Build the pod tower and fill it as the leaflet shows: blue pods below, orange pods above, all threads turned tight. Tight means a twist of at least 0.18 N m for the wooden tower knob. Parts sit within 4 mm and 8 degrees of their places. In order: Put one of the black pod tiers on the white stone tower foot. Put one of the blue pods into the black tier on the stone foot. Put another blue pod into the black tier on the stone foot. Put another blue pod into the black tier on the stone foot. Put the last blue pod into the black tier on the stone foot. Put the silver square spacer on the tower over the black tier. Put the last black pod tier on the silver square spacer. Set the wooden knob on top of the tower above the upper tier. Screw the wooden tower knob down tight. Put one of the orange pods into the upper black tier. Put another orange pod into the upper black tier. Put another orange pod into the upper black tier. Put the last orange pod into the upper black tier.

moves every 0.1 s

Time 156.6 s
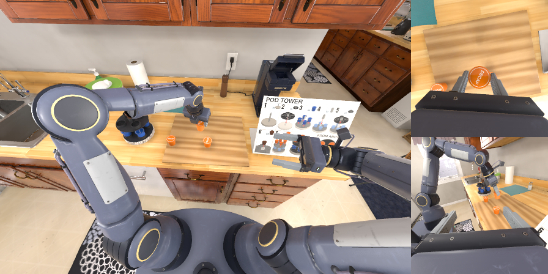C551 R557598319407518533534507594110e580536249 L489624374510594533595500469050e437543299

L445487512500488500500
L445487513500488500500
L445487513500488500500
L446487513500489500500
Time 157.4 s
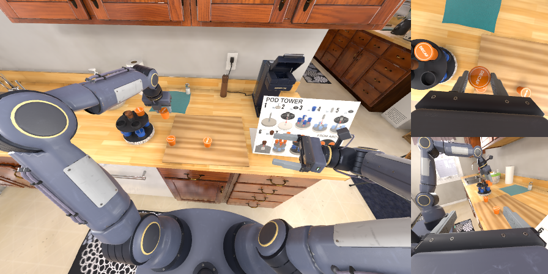C550 R557598319407518533534507594110e580536249 L443614385499594535600500503050e426542291

L446487512500488500500
L446487512500488500500
L446487512500489500500
L447487511500489501500
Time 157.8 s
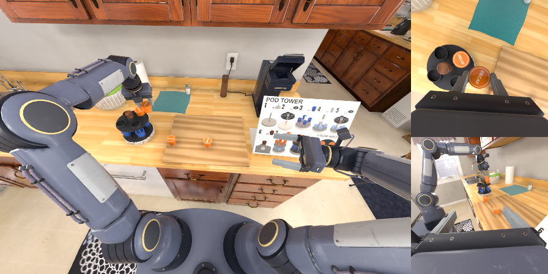C550 R557598319407518533534507594110e580536249 L421609390494594533598500519050e423544292

L446487511500488501500
L446487512501488500500
L448489512501489500500
L449497511500489500500
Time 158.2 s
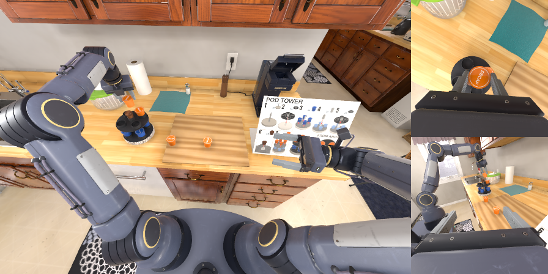C551 R557598319407518533534507594110e580536249 L398604396488594532593500536050e420548298

L454509510500490500500
L470521506500493501500
L487526502
L496518499
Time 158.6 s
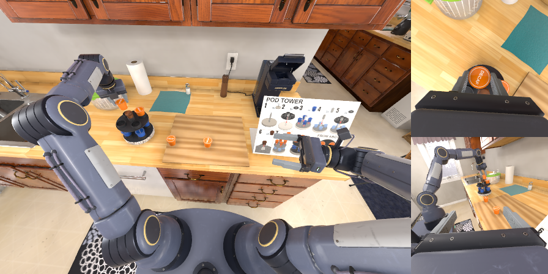C551 R557598319407518533534507594110e580536249 L388613398485594530590501543050e417554304

L499506499501500500500
hold
L501499499
L501501499
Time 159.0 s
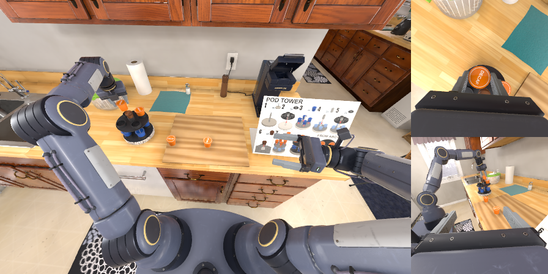C551 R557598319407518533534507594110e580536249 L387613398485594531590500543050e417554304

L501507499
L501515499e495503501
L501519499
L501518499
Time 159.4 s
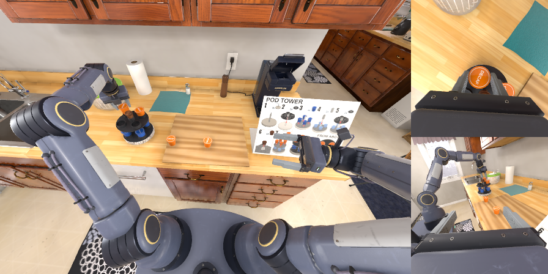C551 R557598319407518533534507594110e581536249 L388619398485594531590500543050e415555304

L501514499
L500511498
L500506498
hold
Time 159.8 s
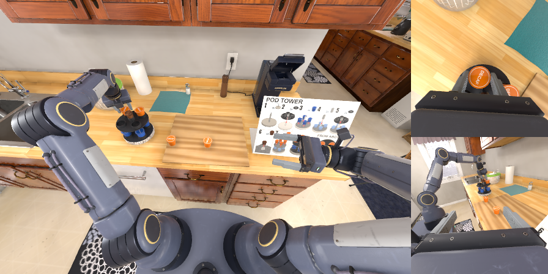C551 R557598319407518533534507594110e580536249 L388624398485594531590500543050e415555304

L500499499
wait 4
L501499499
hold
hold
hold
L500499499500500500516
hold
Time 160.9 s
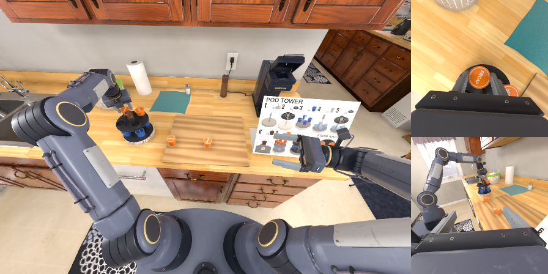C551 R557598319407518533534507594110e580536249 L388624398485594531590500543050e415555304

hold
hold
hold
hold
L501490498
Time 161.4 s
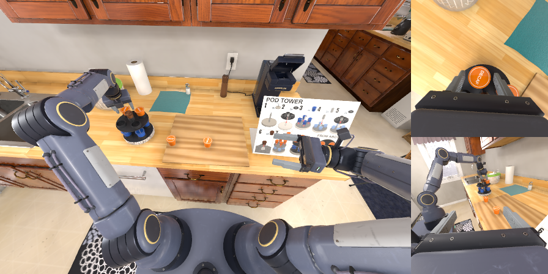C551 R557598319407518533534507594110e580536249 L388624398485594531590500543066e415555304

L503475497
L513466493500502500500
L527469486499505500500
L538480480499507500500
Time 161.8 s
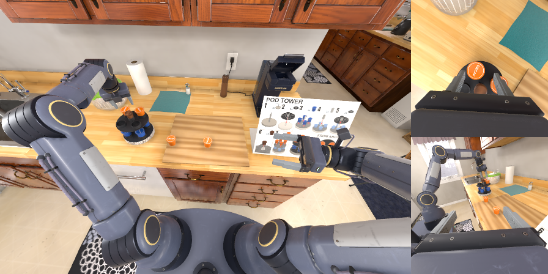C551 R557598319407518533534507594110e581536249 L393613395486594531591500541066e417551300

L546494475499508499500
L549506474499509499500
L548510475499509500500
L549511474498509500500
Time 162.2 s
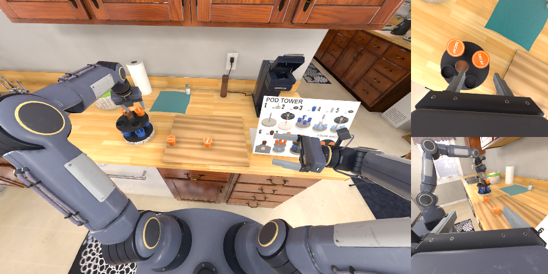C550 R557598319407518533534507594110e580536249 L413614386490594532596501529066e421543290

L548511474498508499500
L548512474498509499500
L547512475499509499500
L545515476499508499500
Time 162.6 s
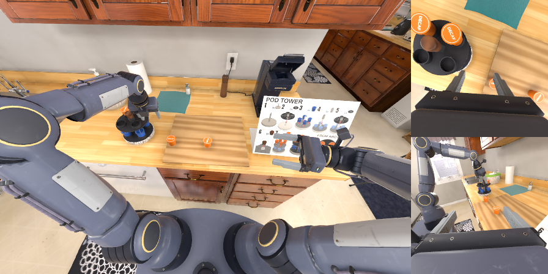C550 R557598319407518533534507594110e580536249 L433619375494595530599500517066e423540284

L543522477499508500500
L536531480499507500500
L528540485499505499500
L517541490499503499500
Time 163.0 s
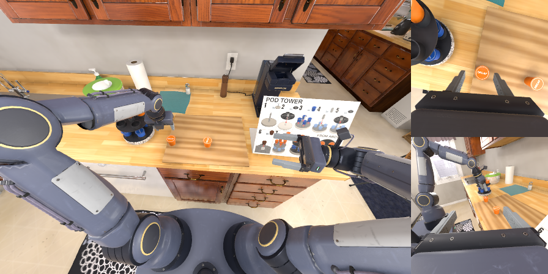C550 R557598319407518533534507594110e580536249 L449632368497595530600500507066e425540285

L508537495
L502525497
L500512498
hold
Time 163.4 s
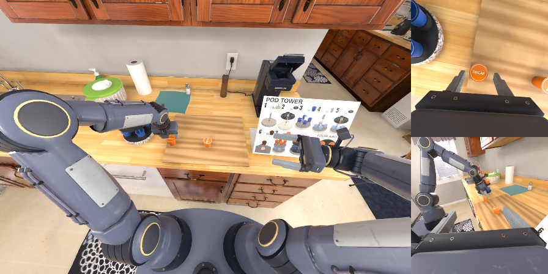C551 R557598319407518533534507594110e580536249 L451643366498596529600500506066e427541290

hold
hold
L499508501
L499515503
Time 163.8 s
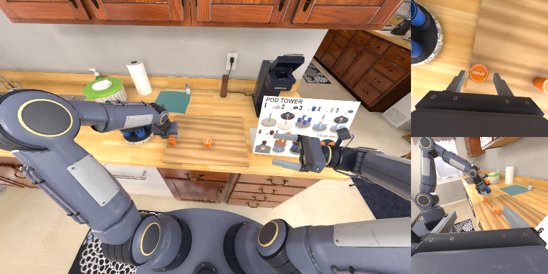C550 R557598319407518533534507594110e580536249 L451645367498596529600500506066e427542291

L499518503
L499514502
L500508500
hold
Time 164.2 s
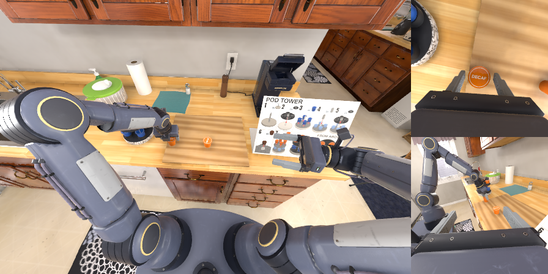C550 R557598319407518533534507594110e580536249 L451650368498596529600500506066e428543295

hold
hold
L500499499500500500481
hold
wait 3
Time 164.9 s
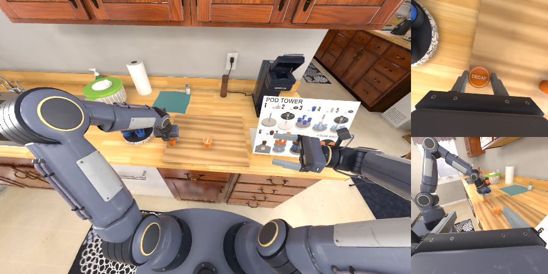C550 R557598319407518533534507594110e580536249 L451650368498596529600500506050e428543295

hold
L498492499
L496478500
L491465501500499500500
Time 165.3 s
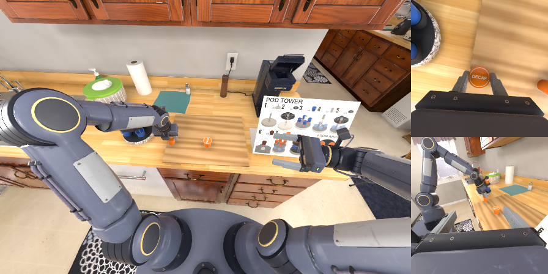C551 R557598319407518533534507594110e580536249 L450648368498596529600500506049e427542293

L483459503500497500500
L473460505500495500500
L464464507500494500500
L459468508500493500500
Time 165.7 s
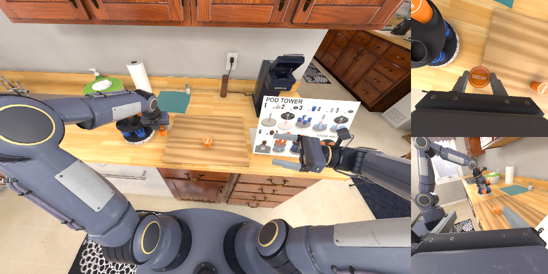C550 R557598319407518533534507594110e580536249 L440630370497596529599500512049e424540285

L458471508500493500500
L458471509500493500500
L458471509500493500500
L459472508500493500500
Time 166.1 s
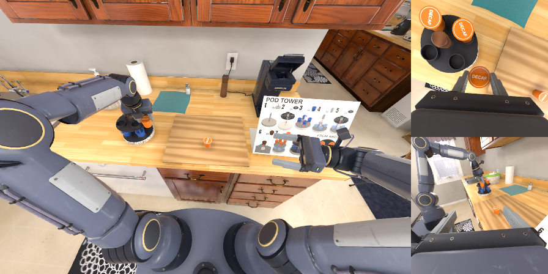C550 R557598319407518533534507594110e580536249 L425619374494596528598500521049e422540282

L460473508500493501500
L466483507500494501500
L476501504500495500500
L486510502
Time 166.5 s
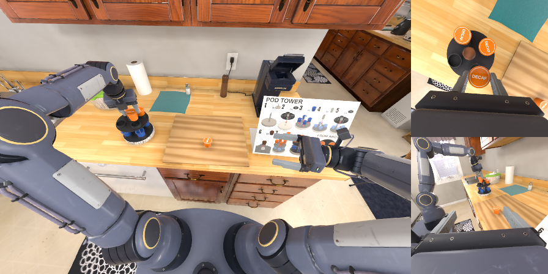C550 R557598319407518533534507594110e580536249 L408612377491596527595500530049e420541284

L494507500
hold
hold
hold
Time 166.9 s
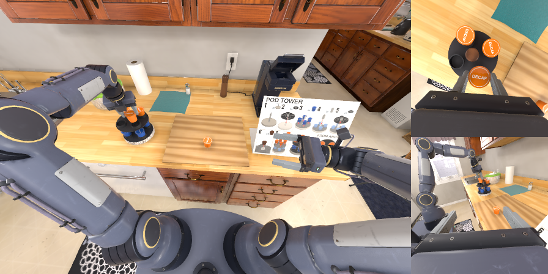C550 R557598319407518533534507594110e580536249 L407613377491596527595500531049e420542285

L500508499501500499500
L500516499502500498500
L500520499
L500518499e495504503
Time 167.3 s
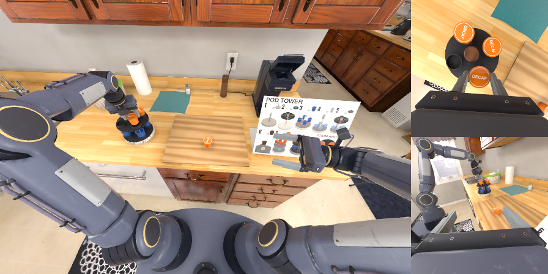C550 R557598319407518533534507594110e581536249 L407619377493596529595498531049e419542285

L500515499
L500512498
L500506499
hold
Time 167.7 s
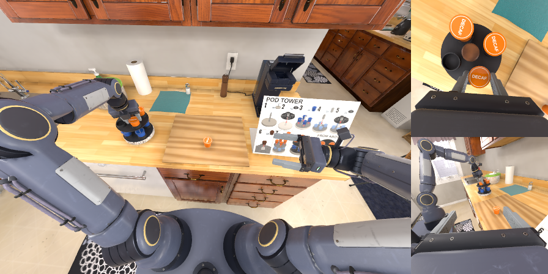C550 R557598319407518533534507594110e580536249 L407624377493595529595498531049e418543286

hold
hold
L500500499500500500517
hold
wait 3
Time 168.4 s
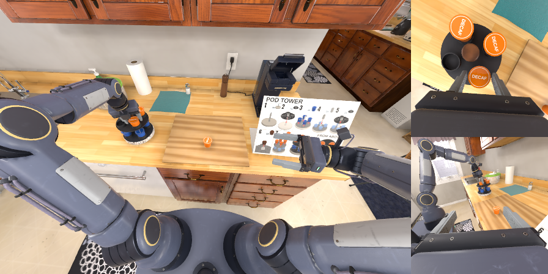C550 R557598319407518533534507594110e580536249 L407624377493596529595498531065e418543286

hold
L501489498
L502473498
L510461498500502500500
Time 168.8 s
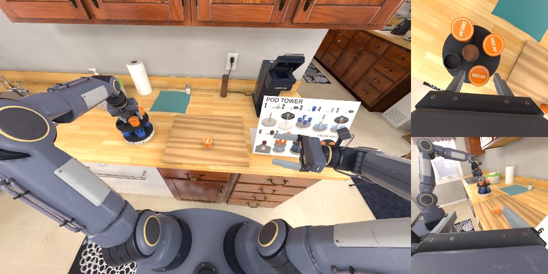C551 R557598319407518533534507594110e580536249 L407620377493596529595498531066e419542285

L524459496500506500500
L539472494500510500500
L549493492500512500500
L554512491500513500500
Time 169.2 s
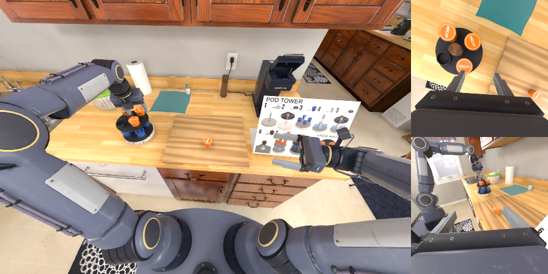C550 R557598319407518533534507594110e580536249 L422609375496596529598498519066e421540281

L554520491500513501500
L555522491500513501500
L552522491500512500500
L552523491500513500500
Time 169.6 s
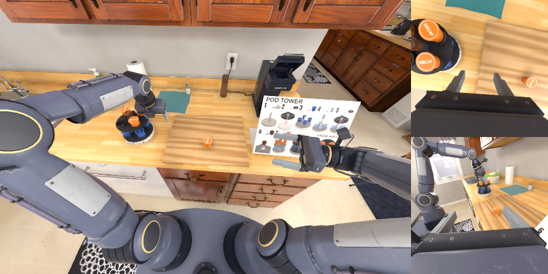C550 R557598319407518533534507594110e580536249 L444618372501596530600499501066e423539282

L553523491500513500500
L553522491500513500500
L553523491500513500500
L553523491500513500500
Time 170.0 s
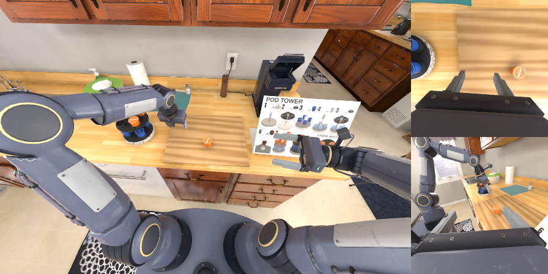C550 R557598319407518533534507594110e580536249 L464627369505596529599500484066e428541289

L553522491500513500500
L552522491501513500500
L551522491501512500500
L547520491500511500500
